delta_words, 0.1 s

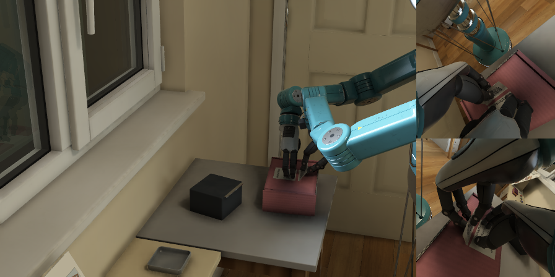R 252 806 1653, 8 100 -2, -29 0 -96, 32, tips 15 23 124, 21 70 125, 4 69 124. L 293 796 1647, -48 86 15, -86 -50 13, 0, tips 16 -39 124, 22 -51 125, 4 -52 125. Base. Camera 890, 0 39 92, 100 0 0

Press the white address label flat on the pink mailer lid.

R right 1 down 4 away 1 tipaway 0 open 1t500500500i500500500m500502502 L right 0t500501500i500498500m500499500
